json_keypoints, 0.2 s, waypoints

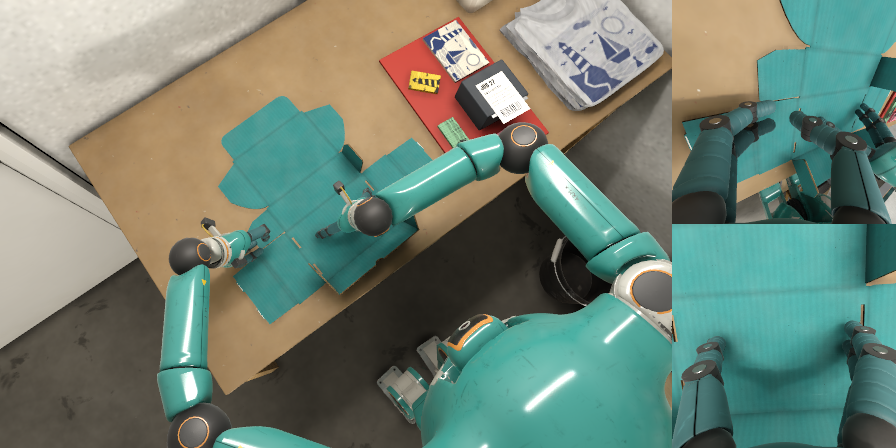R 518 -6 18, 35 -1 -94, 2 -100 2, 126, tips 0 -76 145, 12 74 147, -12 75 146. L 573 191 57, 1 -50 -87, 3 -87 50, 15, tips 0 15 143, 12 -17 145, -12 -17 145. Base. Camera 289 199 1112, 20 -15 -97, -61 -79 0
{"right": {"points": [476.2, -4.2, 131.0, 516.0, 67.2, 16.7, 519.2, -78.9, 20.1], "thumb": [0.0, -76.0, 145.4], "index": [11.5, 73.5, 146.5], "middle": [-11.5, 75.4, 146.0]}, "left": {"points": [572.6, 251.0, 161.3, 573.8, 176.4, 65.7, 572.8, 206.4, 48.6], "thumb": [0.0, 14.8, 142.7], "index": [11.5, -16.9, 144.9], "middle": [-11.5, -16.8, 144.8]}, "base": [0.0, 0.0, 0.000]}

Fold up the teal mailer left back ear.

{"right": {"points": [476.4, -5.9, 118.2, 515.3, 61.9, 3.9, 518.6, -76.2, 6.7], "thumb": [0.0, -67.1, 148.2], "index": [11.5, 73.8, 146.4], "middle": [-11.5, 55.1, 151.9]}, "left": {"points": [591.6, 256.4, 146.4, 593.8, 188.8, 46.5, 593.0, 210.9, 34.7], "thumb": [0.0, 14.0, 142.6], "index": [11.5, -14.7, 144.3], "middle": [-11.5, -14.9, 144.1]}}
